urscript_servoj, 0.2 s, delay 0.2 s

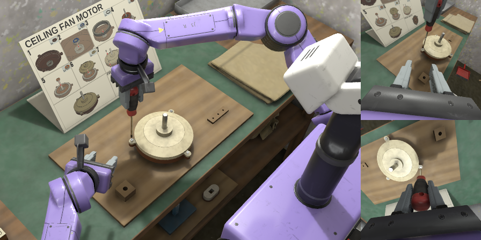R joints 124 11 60 73 97 96 -149, 560 -39 1054, 5 -1 -100, 17 99 0, 33. L joints 74 77 106 127 91 45 -29, 483 132 1027, 40 -73 -56, -88 -48 1, 42. Torso joints 730. Base. Camera -27 532 1924, 39 -53 -75, -74 -66 8
servoj([2.1589, 0.1953, 1.0524, 1.2757, 1.6876, 1.6815, -2.5994]) # right
rq_move(165) # right
servoj([1.2993, 1.3387, 1.8522, 2.2240, 1.5936, 0.7793, -0.5131]) # left
rq_move(142) # left
set_torso([0.730])
set_base([0.000, 0.000, 0.0000])

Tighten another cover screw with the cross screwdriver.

servoj([2.1450, 0.2006, 1.0520, 1.2810, 1.6878, 1.6707, -2.6077]) # right
rq_move(255) # right
set_base([0.000, 0.000, 0.0004])
